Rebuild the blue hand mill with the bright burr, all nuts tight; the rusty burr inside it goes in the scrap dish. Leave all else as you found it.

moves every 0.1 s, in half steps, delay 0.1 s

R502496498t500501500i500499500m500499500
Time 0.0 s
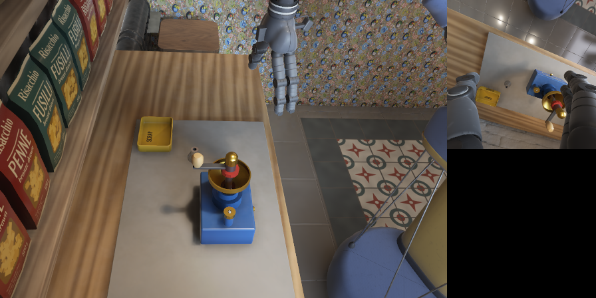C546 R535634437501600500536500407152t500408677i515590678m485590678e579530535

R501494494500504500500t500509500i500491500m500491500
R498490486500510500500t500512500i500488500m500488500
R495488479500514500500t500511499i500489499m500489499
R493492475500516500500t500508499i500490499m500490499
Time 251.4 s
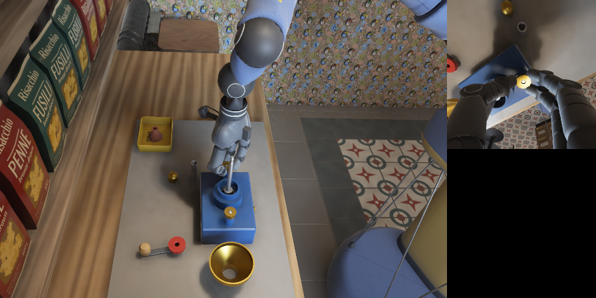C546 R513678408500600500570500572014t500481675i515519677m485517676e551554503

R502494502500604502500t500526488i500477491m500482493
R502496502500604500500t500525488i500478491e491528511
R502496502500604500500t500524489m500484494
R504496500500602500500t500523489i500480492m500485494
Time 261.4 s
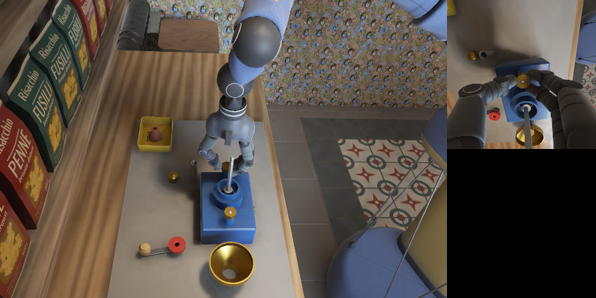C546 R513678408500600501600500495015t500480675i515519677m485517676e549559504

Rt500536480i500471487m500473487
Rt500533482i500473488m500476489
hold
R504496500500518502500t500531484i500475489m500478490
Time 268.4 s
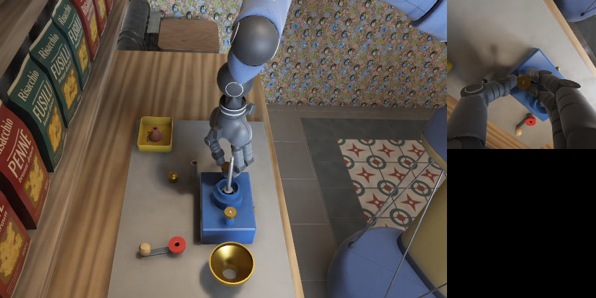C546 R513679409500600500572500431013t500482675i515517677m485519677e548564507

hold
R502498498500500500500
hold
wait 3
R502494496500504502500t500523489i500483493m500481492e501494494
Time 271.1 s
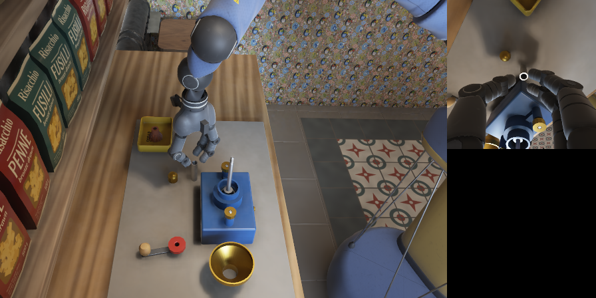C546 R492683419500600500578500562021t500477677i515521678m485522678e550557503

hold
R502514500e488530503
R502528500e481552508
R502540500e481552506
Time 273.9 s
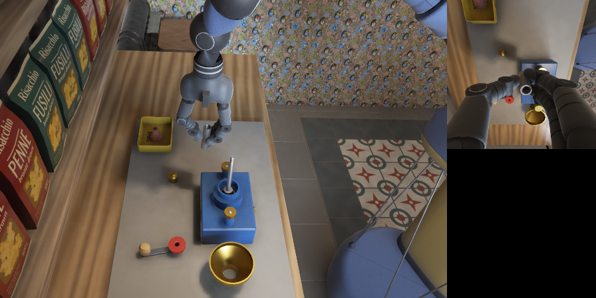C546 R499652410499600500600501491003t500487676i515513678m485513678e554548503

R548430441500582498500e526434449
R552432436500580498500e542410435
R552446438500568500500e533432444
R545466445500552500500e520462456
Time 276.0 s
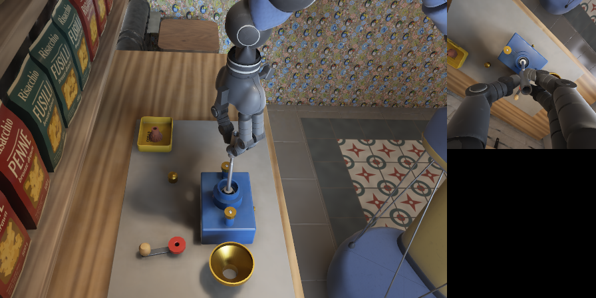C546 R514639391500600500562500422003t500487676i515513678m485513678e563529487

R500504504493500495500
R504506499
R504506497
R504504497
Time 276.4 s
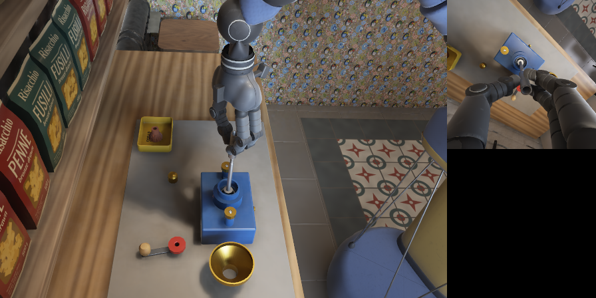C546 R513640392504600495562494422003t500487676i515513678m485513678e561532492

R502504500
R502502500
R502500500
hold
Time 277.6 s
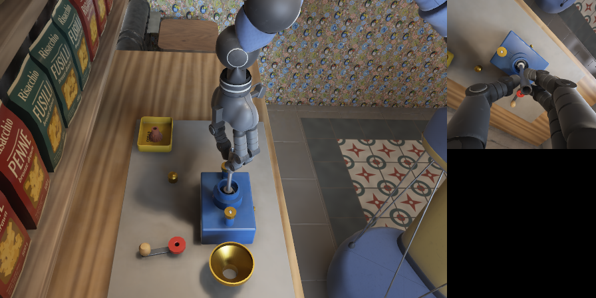C546 R513653392504600496562494422003t500487676i515513678m485513678e558538492

R502558498
R504552499
R504544499
R502530498
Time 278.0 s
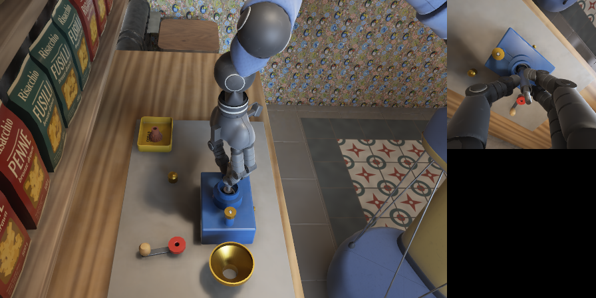C546 R513666392504600496562494422003t500487676i515513678m485513678e554545491

R502518498
hold
hold
hold
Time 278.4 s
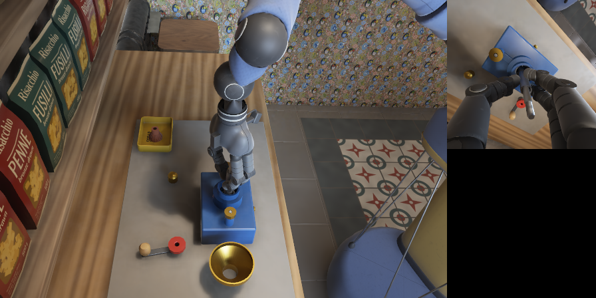C546 R513669392504600495562494422003t500487676i515513678m485513678e552548491

R502498498t500507497i500493497m500493497
Rt500502499i500498499m500498499
Rt500499500i500501500m500501500
R502492498t500498500i500502500m500502500e502496498
R502470498t500497500i500503500m500503500e508484501
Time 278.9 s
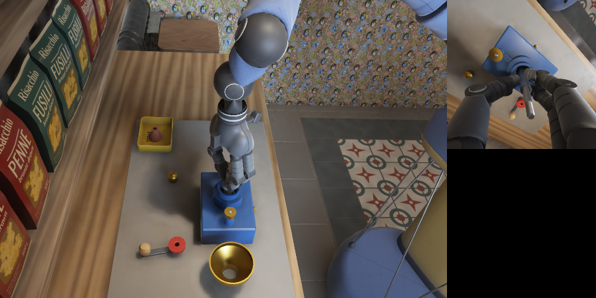C546 R513670392504600495562494422006t500485676i515514678m485514678e552547491

R504442499t500496500i500504500m500504500e514474502
R504422500t500488500i500513500m500512500e518468504
R504420499t500481500i500520500m500519500e520466500
R502430496t500476500i500524500m500524500e517470494
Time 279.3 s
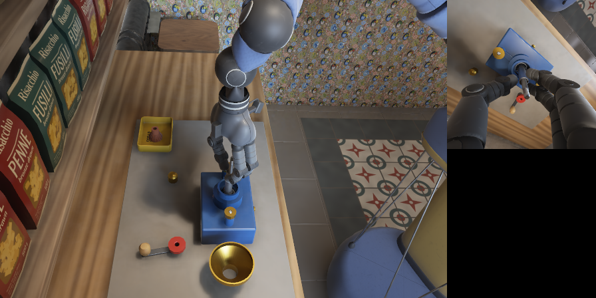C546 R514660392504600495562494422017t500480677i515519678m485519678e555542492

R503446490502496500500t500474500i500525500m500526500e514476486
R502458480502494500500t500474500i500526500m500527500e509480477
R504464470502494500500t500479500i500521500m500521500
R505476460502496500500
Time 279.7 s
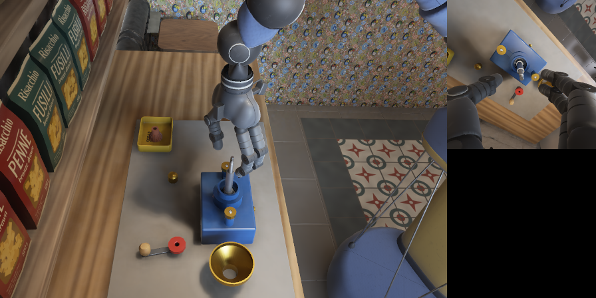C546 R513647389504600496564494424087t500444677i515554679m485554679e559535488

R508490453502494502500
R506502452500494502500
R506510454500494502500
R505516456500494500500
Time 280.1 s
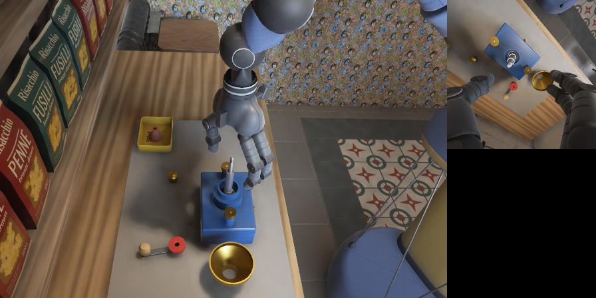C546 R514646381503600497567495426103t500436677i515562679m485562679e559534481

R508518455502494500500
R507520457502494502500e494510453
R507524459500492502500e493510457
R507526461500492502500
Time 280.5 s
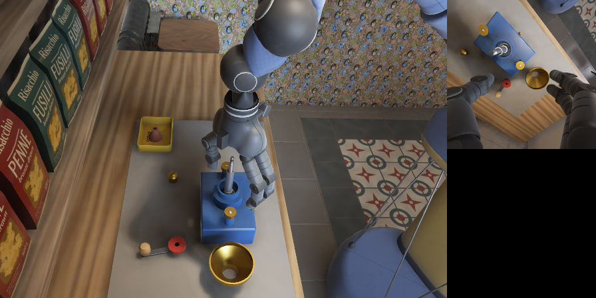C546 R515651371503600498571497429103t500436677i515562679m485562679e557536470

R505526462500494502500
R504528464500494502500
R504530464500494502500
R506532465502494502500
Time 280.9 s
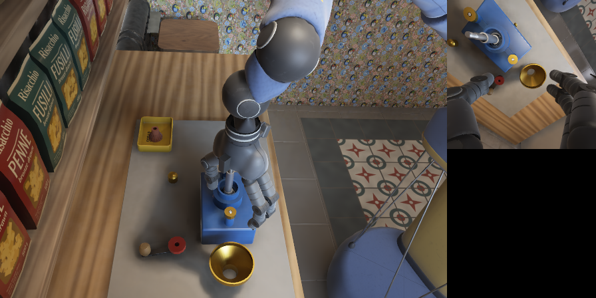C546 R515656365502600498574497433103t500436677i515562679m485562679e556539464

R506532465502494502500
R506532466500492502500
R506534468500492500500
R505534472500494500500
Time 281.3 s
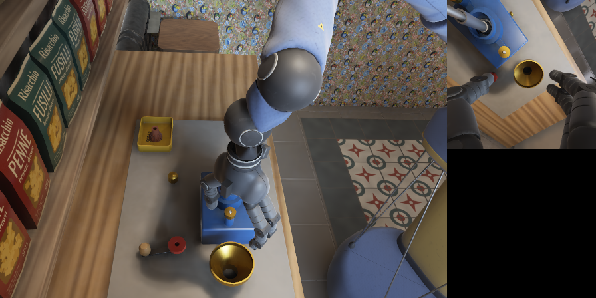C546 R516664357501600499578498437103t500436677i515562679m485562679e554544454

R503536472500494502500
R505538474500494502500e494524467
R505540476500494502500
R505538478500494502500
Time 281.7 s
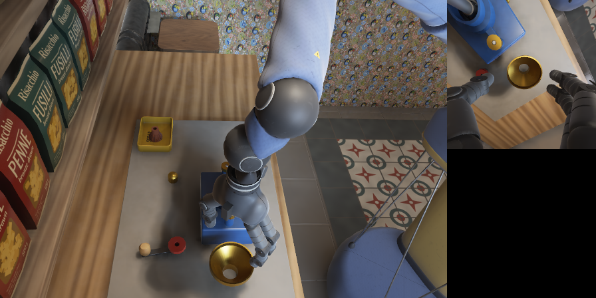C546 R516672352501600500580499440103t500436677i515562679m485562679e553547449

R504540484500496502500
R503540488500496502500
R503534492500496502500
R503518494
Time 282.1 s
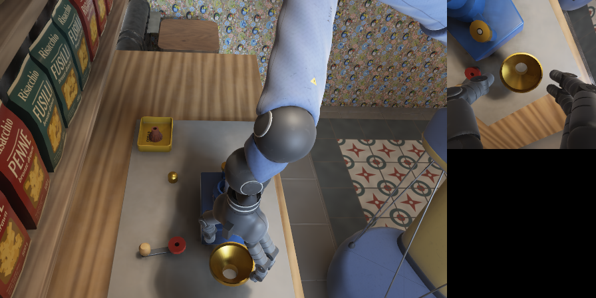C546 R517681348500600500582500443103t500436677i515562679m485562679e551553445

hold
R504498499500500500500
hold
R502500500
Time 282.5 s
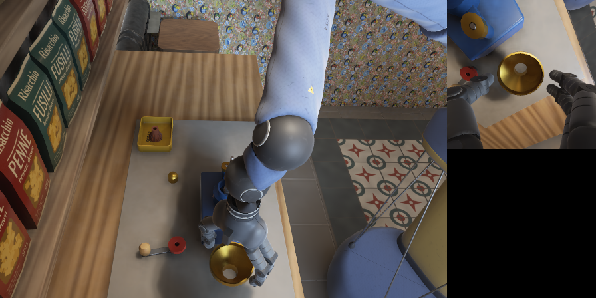C546 R517683348500600500583500444103t500436677i515562679m485562679e551554444

R502508500
R502520500
R502524500
R502520500t500508500i500497500m500497500e495514491
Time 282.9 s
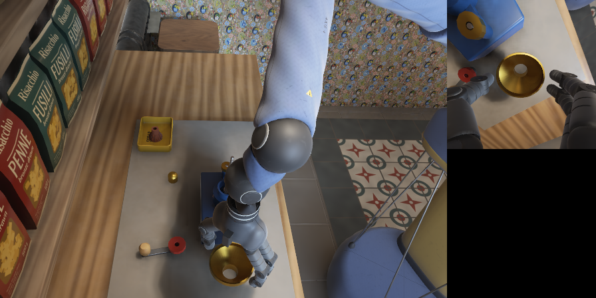C546 R517686348500600500583500444103t500436677i515562679m485562679e550556444

R502514500i500490500m500490500
R504510499
Rt500501500i500501500m500502500
Rt500507500i500501500m500501500
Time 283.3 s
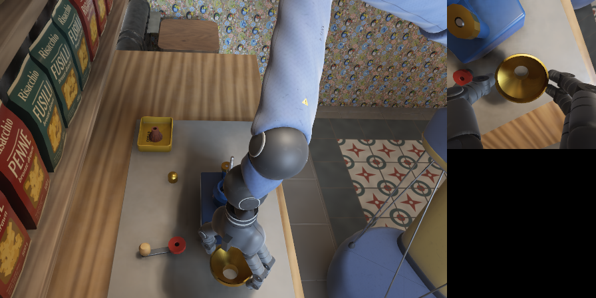C546 R517689348500600500583500444093t500441677i515557678m485556678e550557443

R502500500t500514500i500495500m500495500
Rt500515499i500491500m500491500
Rt500515499i500487500m500487500
Ri500486499m500486499
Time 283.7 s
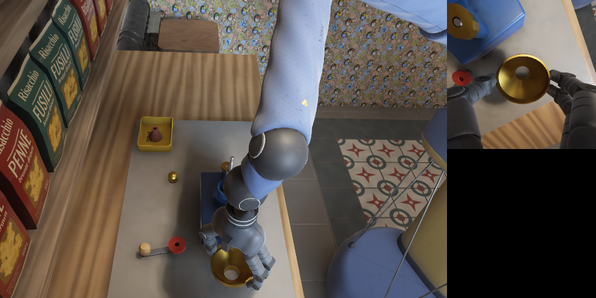C546 R517690348500600500583500444091t500444677i515558678m485558678e549557443

R502494498t500515499
R502476500500502500500
R502450502500504500500
R503420512500508500500
R503400525502510500500e519448527
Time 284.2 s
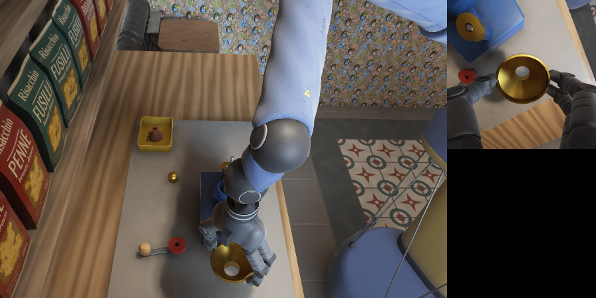C546 R517684349500600500582500442091t500444677i515558678m485557678e550555445

R500394536500512500500e522442537
R499398544500514500500
R498404550502514500500
R499406554502516500500
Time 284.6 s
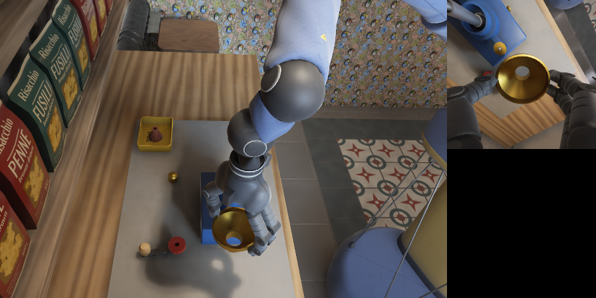C546 R516663357500600499576500435091t500444677i515558678m485557678e554543454

R501408557502516500500e522456551
R500408563502516498500e526456554
R500412566502514498500e526460554
R498416568500514500500e525464558
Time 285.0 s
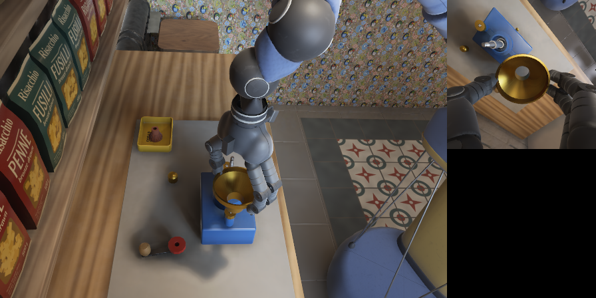C546 R516642372500600500567500426091t500444677i515558678m485557678e561531470

R497422572502514500500
R499432574502512500500
R500458566502510500500
R500488552502508498500
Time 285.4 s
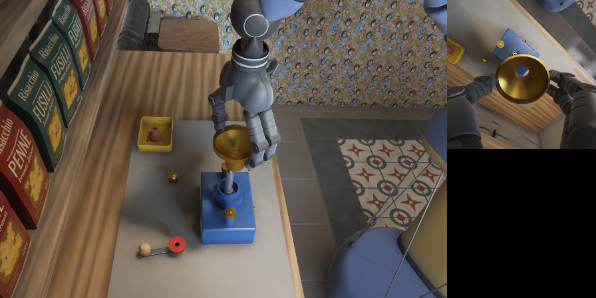C546 R515629385499600500561500421091t500444677i515558678m485557678e565526481

R501528528502504498500
R501560508e479530507
R502578500e472538501
R504578499e471540503
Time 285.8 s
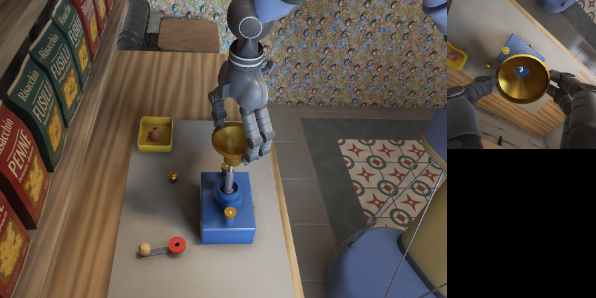C546 R514640391500600500559500419091t500444677i515558678m485557678e562530487

R504578499e469544502
R504576499e471544503
R504562500e476538501
R504544499e482530502
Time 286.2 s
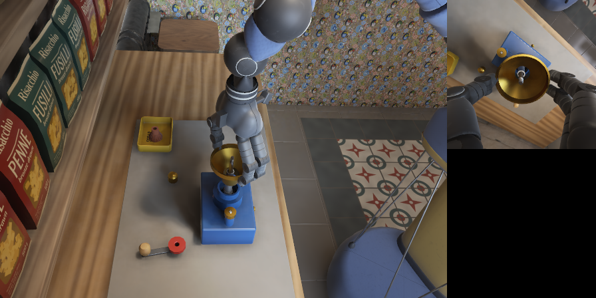C546 R514654391500600501559501419091t500444677i515558678m485557678e558536487

R502522498e488520501
Re494510501
hold
R504496499500502500500
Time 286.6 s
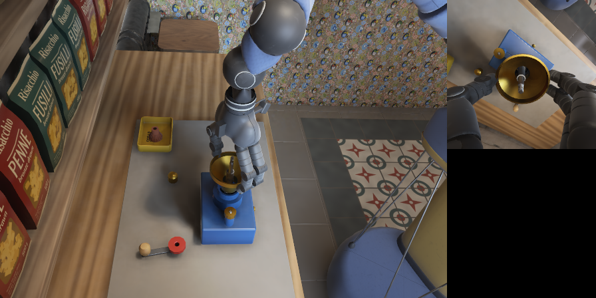C546 R514659391500600500559500419091t500444677i515558678m485557678e556539487

hold
hold
R500504500
R500514502500500502500
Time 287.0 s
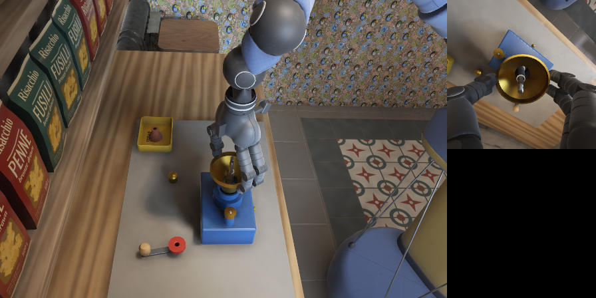C546 R514659391500600500558500419091t500444677i515558678m485557678e556540487

R500520502
R500520500
R502516498
R502512498
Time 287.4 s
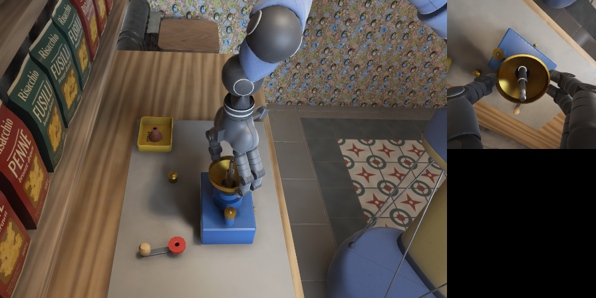C546 R514664391499600500558501419091t500444677i515558678m485557678e554543487

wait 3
Rt500512499i500491500m500491500
Rt500504500i500497500m500497500
Rt500499500i500501500m500501500
R504494499t500498500i500502500m500502500
R504476499t500497500i500503500m500503500
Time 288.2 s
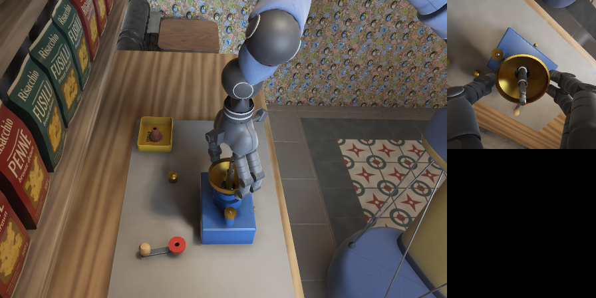C546 R514665391499600500558501419094t500442677i515559678m485558678e554543487

R502458498500498500500t500503500i500498500m500498500e512480497
R502458496500494500500t500510500i500492500m500492500
R505468495502490498500t500516499i500488500m500488500
R503480492502488498500t500499500i500497500m500498500
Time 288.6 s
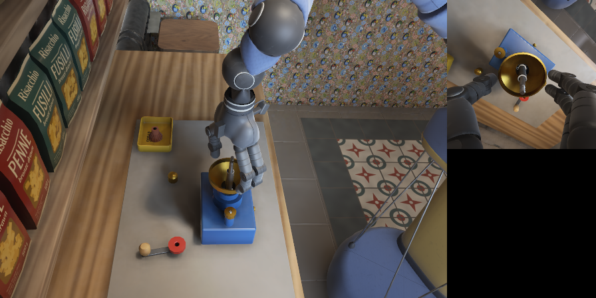C546 R514659391500600500560500420085t500447677i515555678m485555678e556539486

R501482488502486498500t500503500i500493500m500493500
R502484486502484496500t500510500i500488500m500488500
R502486484502482496500t500512500m500488500
R502488482504482499500t500512500i500488500m500488500
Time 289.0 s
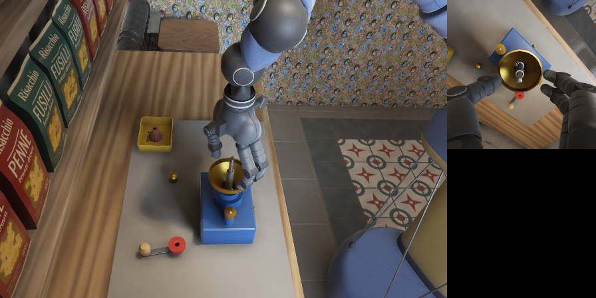C546 R514656389501600501568500426071t500453677i515547678m485547678e557537483

R504490480504482499500t500512500i500488500m500488500
R504490480504480497500t500512500i500488500m500488500
R502492480502480496500t500501500i500497500m500497500
R502492480502480498500t500507498i500495499m500494499
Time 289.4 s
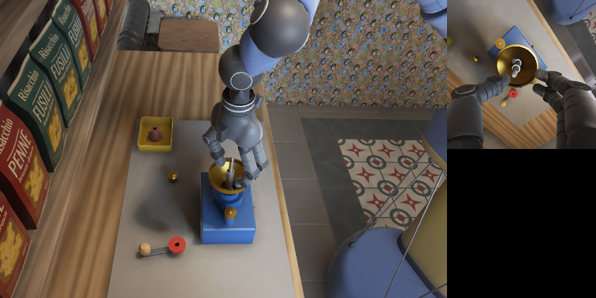C546 R514654385503600504577500436040t500469677i515532678m485531678e558535477

R502494480504480499500t500504500i500497500m500496500e505490456
R503494478504480499500t500504500i500495500m500495500
R503494478504478499500i500499500m500499500
R502496480504478499500t500507498i500494499m500494499
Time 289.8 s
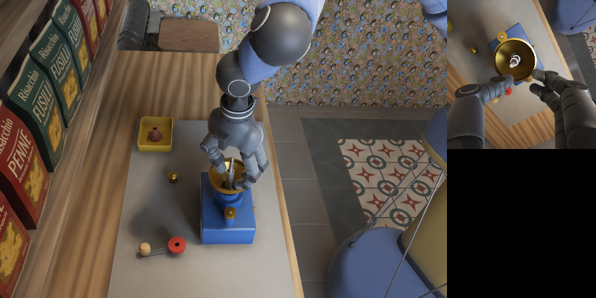C546 R514653381504600507586500448031t500474676i515527678m485526678e559533469

R502496480504480499500t500502500i500498500m500498500
R504498480504480499500t500507498i500495499m500494499
R503498478504480499500t500496501i500501500m500502500
R503500478504480499500
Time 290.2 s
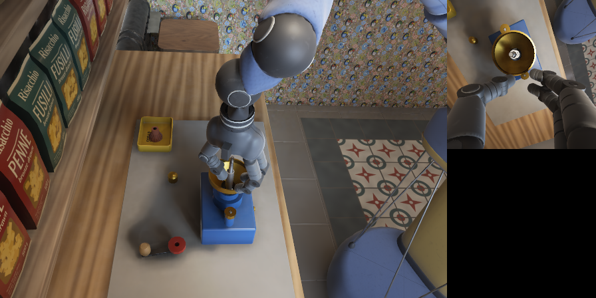C546 R514653378504599511592500462023t500478675i515524677m485523678e561531461

R505500478504480499500i500502501m500503501
R504502480504480499500
R502502480504482500500
R502506482504482500500
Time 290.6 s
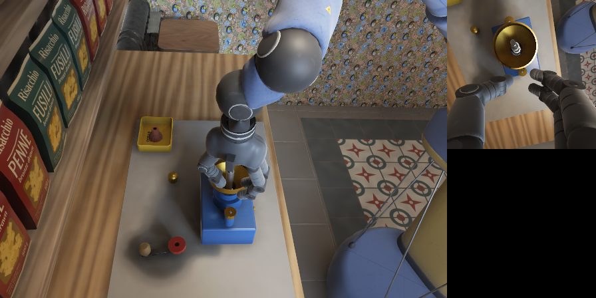C546 R514654373504599515597500478029t500474676i515525678m485525678e563531451

R504508482504484500500
R504510484504484500500
R503514488504486500500e504506466
R502522496502488500500e499510476
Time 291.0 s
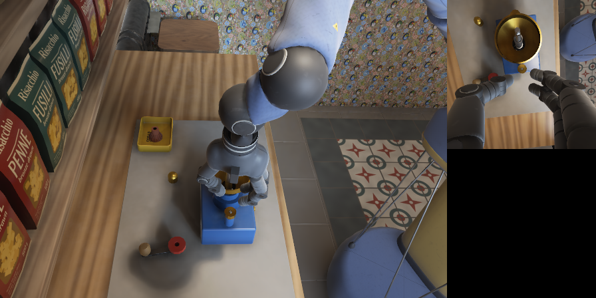C546 R514655370502598518599500488029t500474676i515525678m485525678e564531446

R504532502502492500500e487522490
R503548508500494500500e465546510
R505562511500492500500e458558517
R503566512500486500500
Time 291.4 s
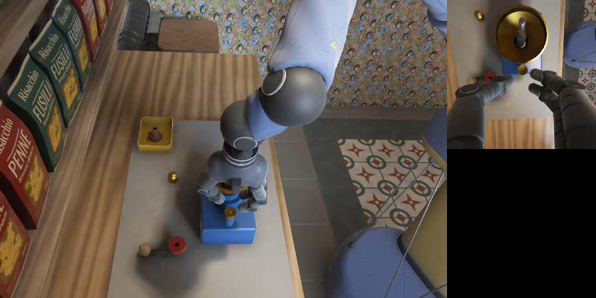C546 R514664371501598519600500495029t500474676i515525678m485525678e559538446

R505562511500478500500
R505546507500480502500
R505530505500484502500e481528508
R504514502
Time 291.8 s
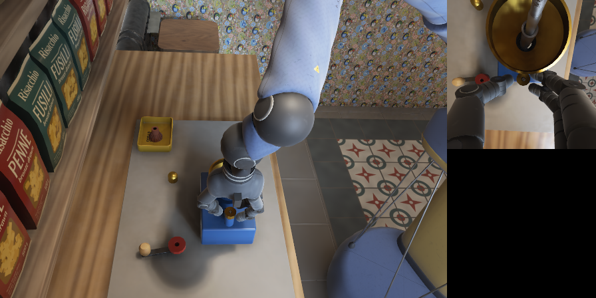C546 R514676373499598519600500507029t500474676i515525678m485525678e557542447

hold
hold
hold
R504496499
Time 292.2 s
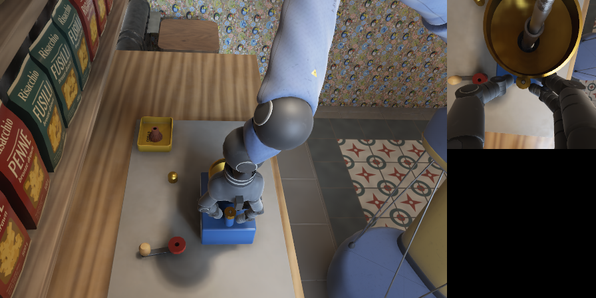C546 R514678373498598519599500511029t500474676i515525678m485525678e555544448

hold
Rt500508500i500495500m500495500
Rt500509500
Rt500504500i500495500m500494500
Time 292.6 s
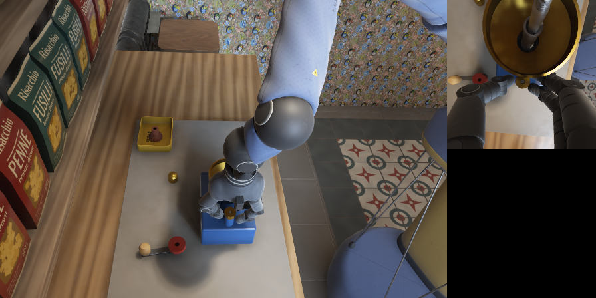C546 R514678373498598519599500511023t500477676i515523678m485523678e555544448

Rt500498500i500495500m500494500
Rt500508497i500495498m500494498
Rt500525489i500483493m500483493
Rt500539479i500473487m500472486
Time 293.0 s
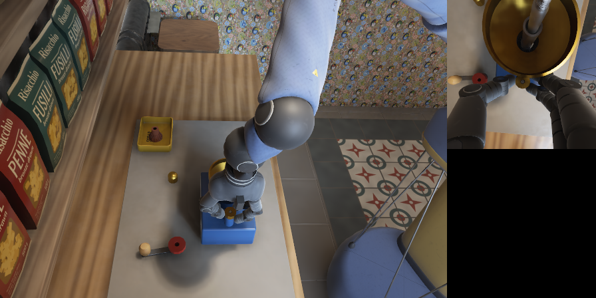C546 R515678373498598519599500511018t500479676i515519678m485519678e555544448

Rt500542475i500469485m500468484
Ri500469485
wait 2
R504494500500508500500
R504494500500518500500
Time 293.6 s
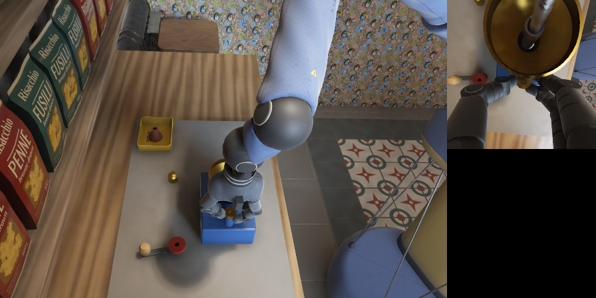C546 R514678373498598519599500511014t500481676i515518677m485518677e555544448

R504496500500522500500
R504496500500522500500
R504496499500522500500
R502496498502522500500
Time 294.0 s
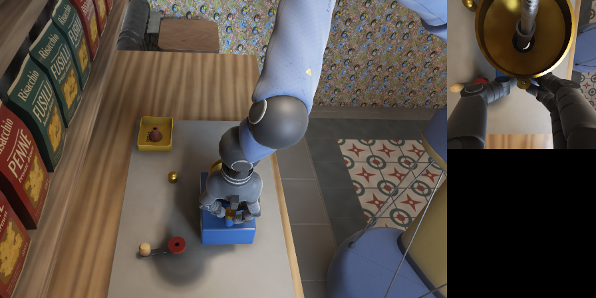C546 R514678374501598519600500498013t500481676i515517677m485519678e554546449

R502494498502522500500
R502494496500522502500i500472486m500467484
R502498498500496500500
Rm500465483
